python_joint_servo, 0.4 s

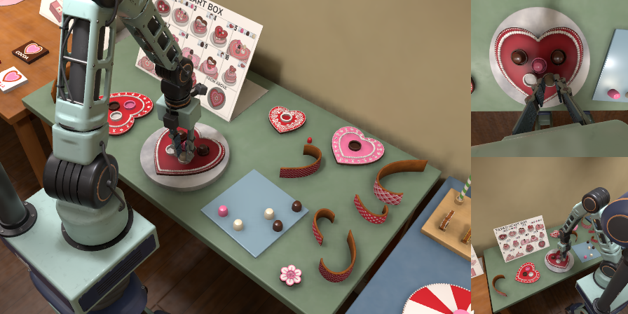R joints -23 24 -9 132 9 25 -8, 366 88 62, -1 0 -100, 25 -97 0, 24. Torso joints 418. Base. Camera -253 -627 1074, 51 44 -74, 65 -76 -1
arm.servo_j([-0.402, 0.419, -0.161, 2.310, 0.156, 0.430, -0.139])
arm.gripper.move(0.024)
torso.move(0.418)
base.move(0.000, 0.000, 0.000)

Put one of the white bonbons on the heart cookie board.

arm.servo_j([-0.401, 0.422, -0.160, 2.311, 0.157, 0.426, -0.140])
arm.gripper.move(0.033)
